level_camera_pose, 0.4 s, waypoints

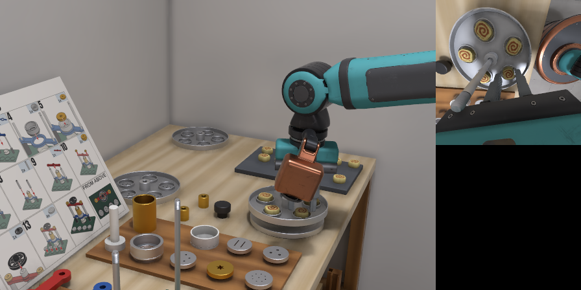R 170 475 975, 0 100 0, 99 0 -10, 29. Camera 536, 1 35 94, 100 -2 0
R542619494500600500599500490029

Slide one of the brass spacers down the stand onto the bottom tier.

R526609503507599510584499446031
